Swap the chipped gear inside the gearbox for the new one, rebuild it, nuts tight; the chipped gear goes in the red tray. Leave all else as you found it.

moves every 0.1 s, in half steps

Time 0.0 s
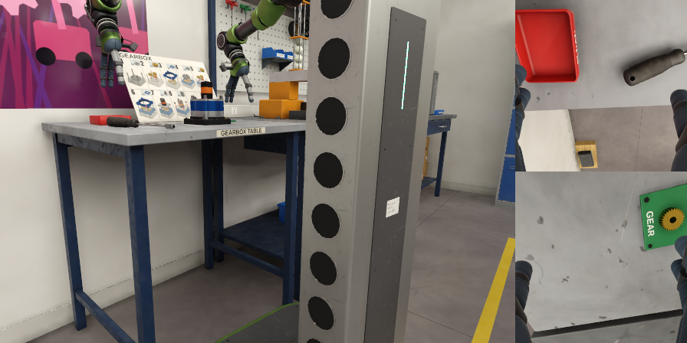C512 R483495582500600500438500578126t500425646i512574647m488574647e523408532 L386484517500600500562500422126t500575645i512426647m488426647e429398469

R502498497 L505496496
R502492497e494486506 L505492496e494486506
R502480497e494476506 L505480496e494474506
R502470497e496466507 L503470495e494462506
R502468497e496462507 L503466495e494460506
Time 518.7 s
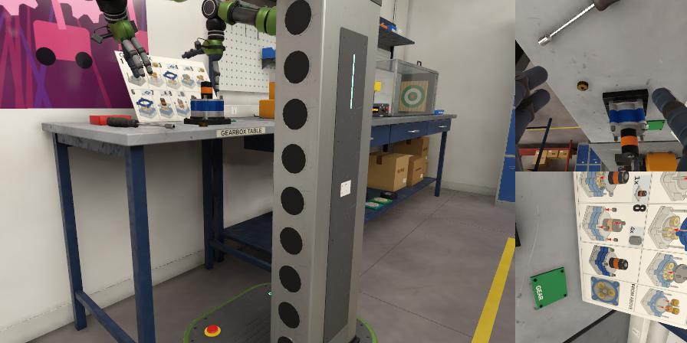C512 R443473574445577532433436538126t500398628i512600630m488602629e535432519 L413478499532593519449500586096t500557645i512444647m488444647e478431428

R447498402499340502500
R472502394500342500500
R502504394500342500500
R529504398500342500500
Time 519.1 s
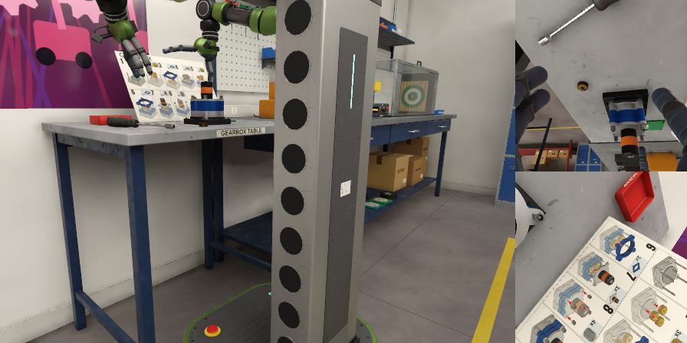C512 R436473556440577477428436472126t500398628i512600630m488602629e531432522 L413478499532593519449500586096t500557645i512444647m488444647e478431428

R556504412498340499500
R581504429498340499500
R601504452498340499500
R612506474498342499500
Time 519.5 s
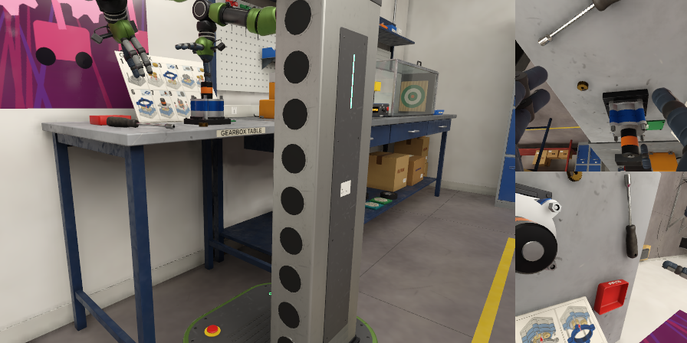C512 R447474543481577439476436427126t500398628i512600630m488602629e529431522 L413478499532593519449500586096t500557645i512444647m488444647e478431428

R615506499498342499500
R612508522500342500500
R601510543500348500500
R570520540500390500500
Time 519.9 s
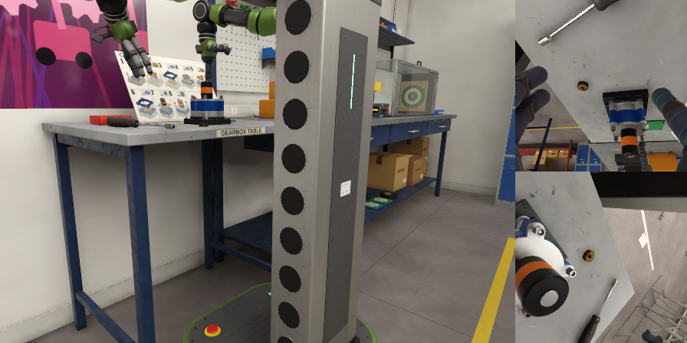C512 R467475544534577446541436435126t500398628i512600630m488602629e530432522 L413478499532593519449500586096t500557645i512444647m488444647e478431428

R534530522500446500500
R488528486500526500500
R448522459498592499500
R415518453495636496500t500497497
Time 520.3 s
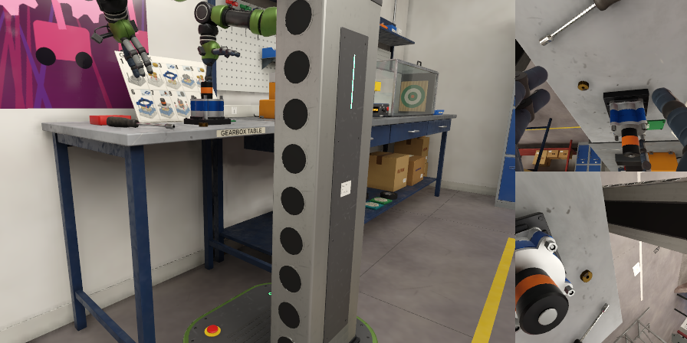C512 R468477545536579450547439436126t500400629i512600630m488602629e531432521 L414478499532593519449500586096t500557645i512444647m488444647e478431428

R395516466491654495500t500496497
R386516489490660497500
R385514517488662499500t500495496
R391514542489662501500
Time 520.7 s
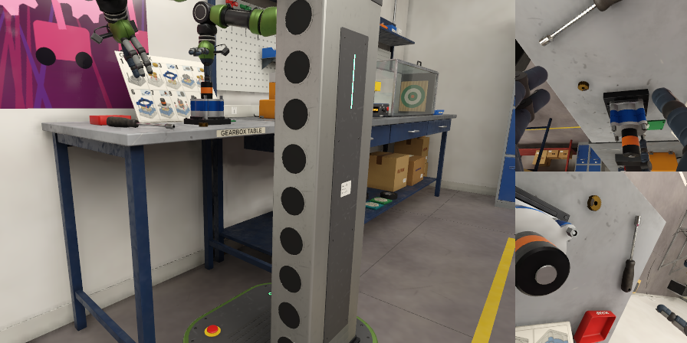C512 R449478541485580442483440422126t500398628i512600630m488602629e531432521 L413478499532593519449500586096t500557645i512444647m488444647e478431428

R405514565488662503500t500496496
R422514586489662504500t500497497
R445514602489662507500
R469516613492662507500
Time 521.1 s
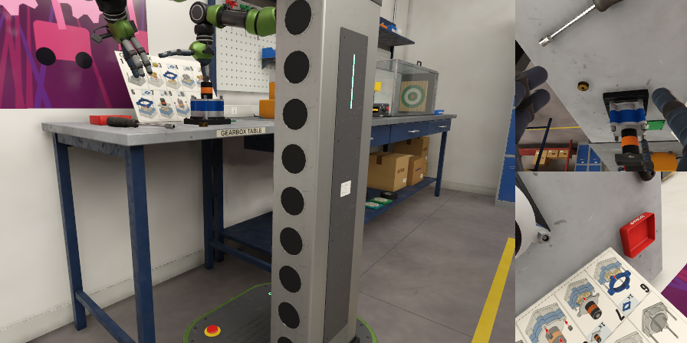C512 R433478553444579475429439465126t500396626i512600630m488602629e528431522 L413478499532593519449500586096t500557645i512444647m488444647e478431428

R495514616495662509500
R524514615497664510500
R550514605499664512500
R570510596501664511500t500501500
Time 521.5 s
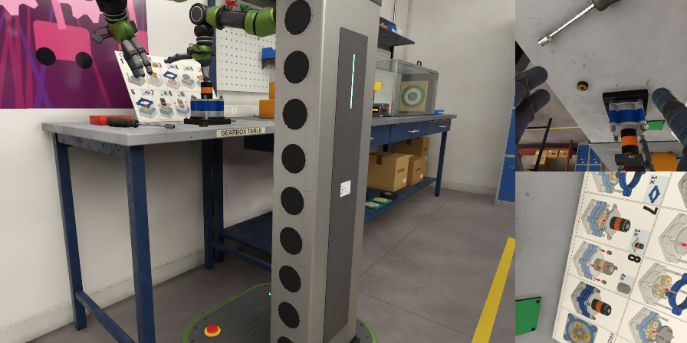C512 R434478574445579529429438533126t500395625i512600630m488602629e527431523 L413478499532593519449500586096t500557645i512444647m488444647e478431428

R591510579503664510500
R605510557504664508500t500500499
R613510538505664507500t500499499
R617510513508664503500
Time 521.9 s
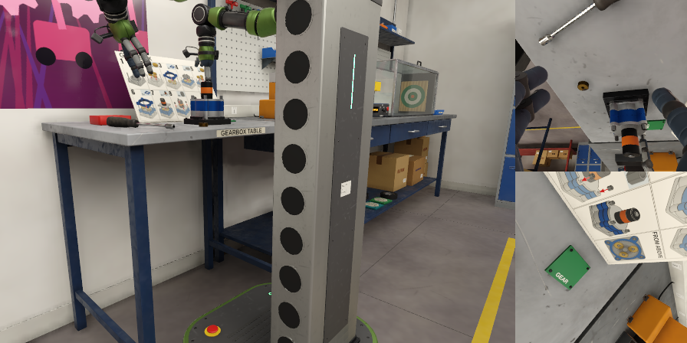C512 R450478585487579560481438576126t500399628i512600630m488602629e528431523 L414478499532593519449500586096t500557645i512444647m488444647e478431428

R617510487509664502500t500497497
R612506458510666500500
R601506437508666499500t500498498
R587508418507664498500
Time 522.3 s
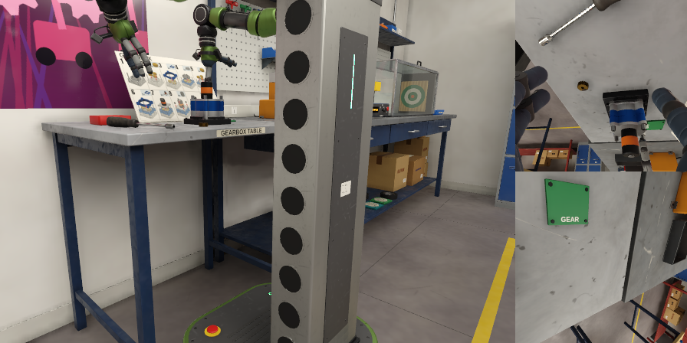C512 R468478581540578548548438562126t500398628i512600630m488602629e529431522 L413478499532593519449500586096t500557645i512444647m488444647e478431428

R565508401507664495500
R542510388507664495500t500497497
R517504388505656494500
R503490418503614492500
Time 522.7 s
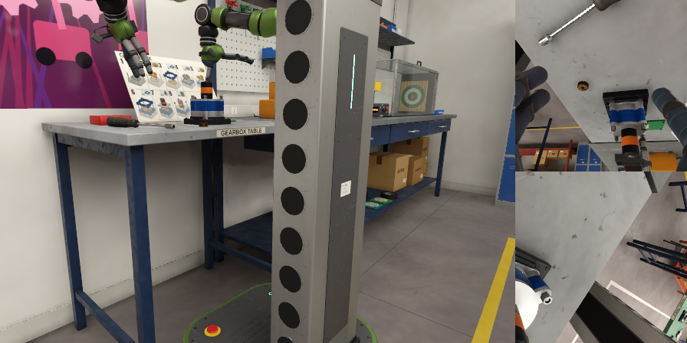C512 R477478563562579500579438501126t500397627i512600630m488602629e531432521 L413478499532593519449500586096t500557645i512444647m488444647e478431428

R499476453502566491500
R500476480501528493500
R505482491
Rt500499499
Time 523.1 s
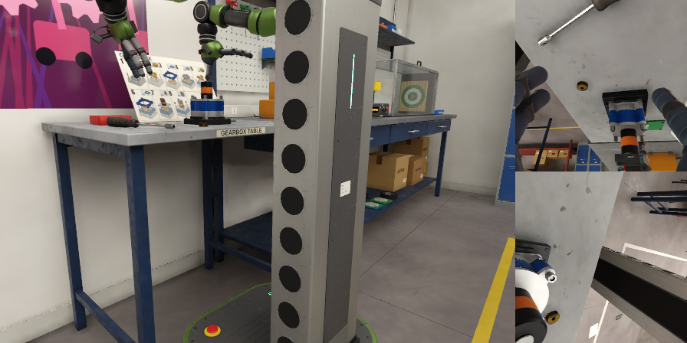C512 R476476557562577483574436479126t500398627i512600630m488602629e530432522 L413478499532593519449500586096t500557645i512444647m488444647e478431428

Rt500499499
hold
hold
R504498537500452500500
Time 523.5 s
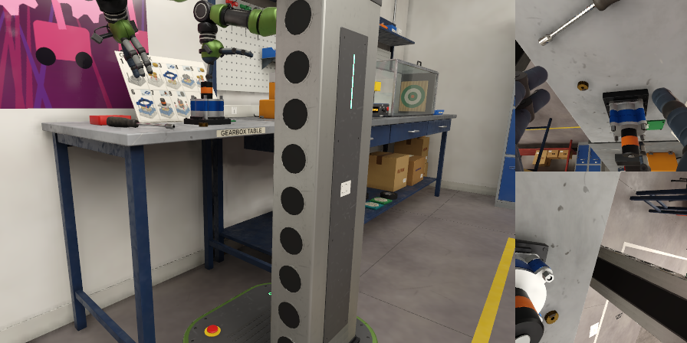C512 R477475557562576482573436479126t500398627i512600630m488602629e530432522 L413478499532593519449500586096t500557645i512444647m488444647e478431428

R503496574500404500500
R495494600500366500500
R474492607500352500500
R448492602500348500500
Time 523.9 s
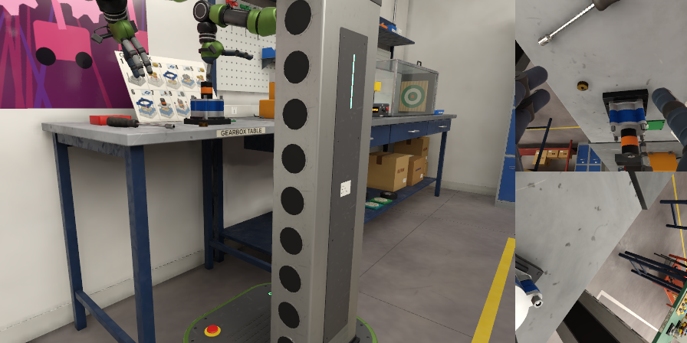C512 R476475571561576520572435524126t500398627i512600630m488602629e529432522 L413478499532593519449500586096t500557645i512444647m488444647e478431428

R420492589500346500500
R396492571500346500500
R380492549500348500500
R369494524499348502500
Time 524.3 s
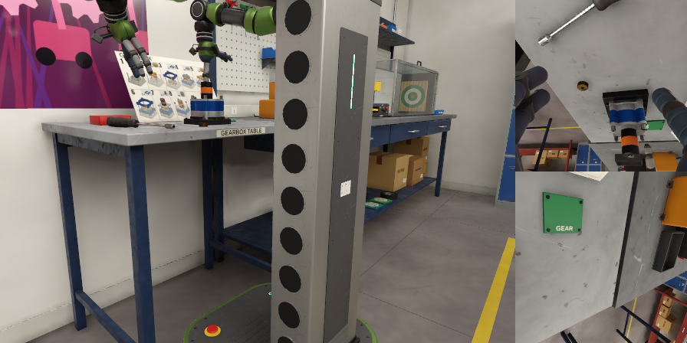C512 R460473585525576559529436571126t500398627i512600630m488602629e526431524 L413478499532593519449500586096t500557645i512444647m488444647e478431428

R363494497500348503500
R359494466500346503500
R366496438500346503500
R378496412500346500500
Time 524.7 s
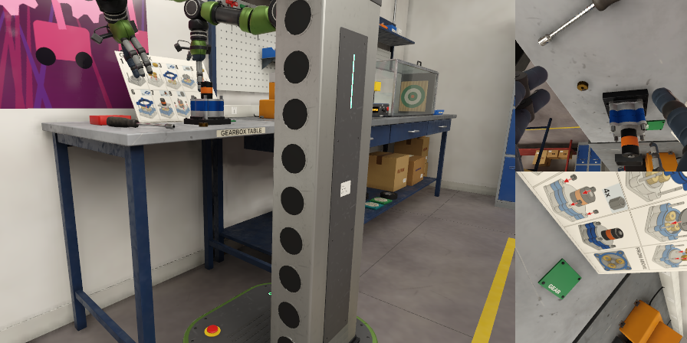C512 R436473583472577558465436568126t500398627i512600630m488602629e523430525 L413478499532593519449500586096t500557645i512444647m488444647e478431428

R396498390500346500500
R419498373500346500500
R444500361497346500500
R472500358497348500500
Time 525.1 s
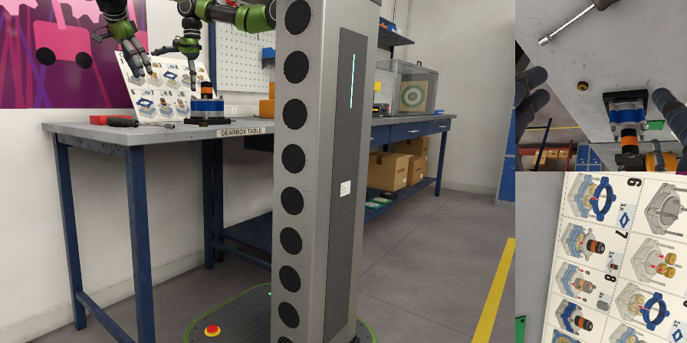C512 R420473563438577516425436518126t500398627i512600630m488602629e521430524 L413478499532593519449500586096t500557645i512444647m488444647e478431428

R500500358497348500500
R528502364499348502500
R555504375500346500500
R577506395500346500500
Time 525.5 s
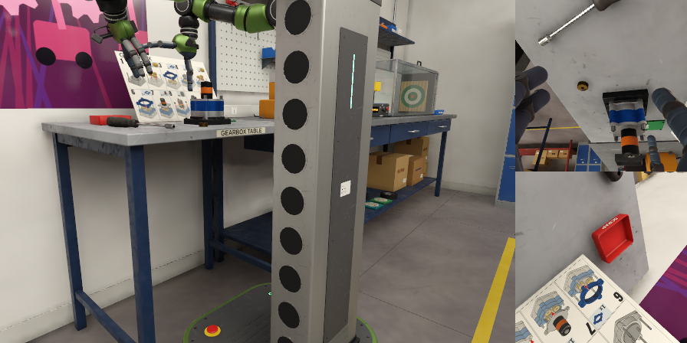C512 R422473539447577464437436456126t500398627i512600630m488602629e521430523 L413478499532593519449500586096t500557645i512444647m488444647e478431428

R594504419498346499500
R606504446498346499500
R613504472498346499500
R615506499500348500500
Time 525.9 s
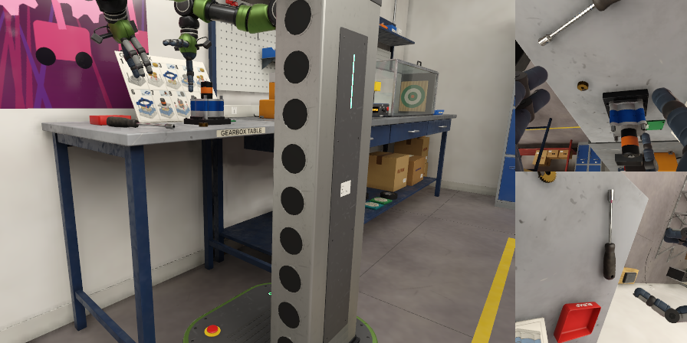C512 R439474528493577436492436424126t500398627i512600630m488602629e522430522 L413478499532593519449500586096t500557645i512444647m488444647e478431428

R614506523500348500500
R605508547500348500500
R591510562500354500500
R560522553500394500500
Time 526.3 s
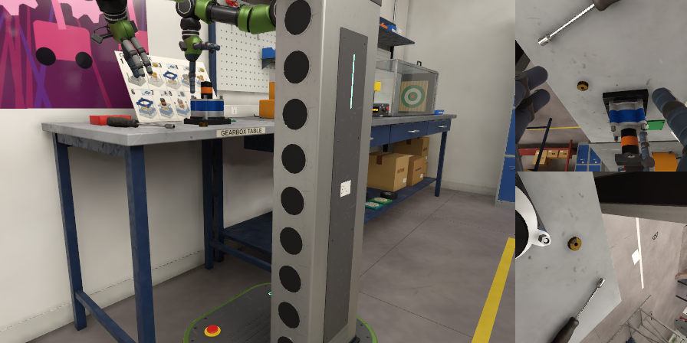C512 R457475533543577453552436443126t500398627i512600630m488602629e523431522 L413478499532593519449500586096t500557645i512444647m488444647e478431428

R529530528501448498500
R490528484501526498500
R454522451500592497500
R426520439495636496500
